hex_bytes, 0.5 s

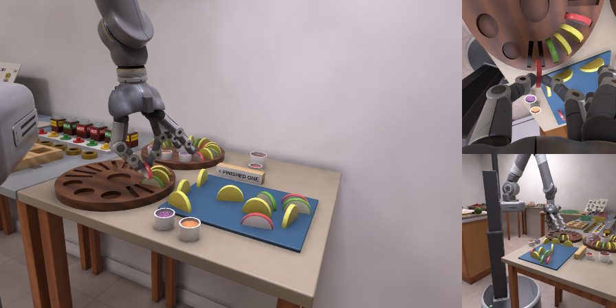R -188 223 637, 8 99 7, 73 -11 67, 6, tips 0 -16 176, 30 114 166, 0 13 178, -30 114 166. Base. Camera 333, 2 29 96, 100 -7 0

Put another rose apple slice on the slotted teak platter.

9407079E67EF7E98FFFFF800800800800800800800800800800800800800800800
